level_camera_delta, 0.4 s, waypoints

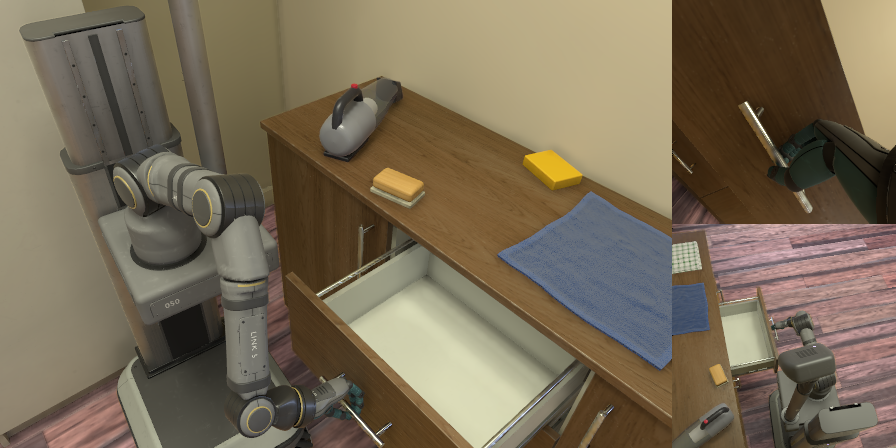R 24 861 498, 47 88 0, 72 -39 57, 4, tips 14 30 104, 18 47 106, 7 46 105. Camera 1534, 0 65 76, 100 1 0

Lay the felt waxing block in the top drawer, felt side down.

R471433500498500501556t499470500i499529500m497530500
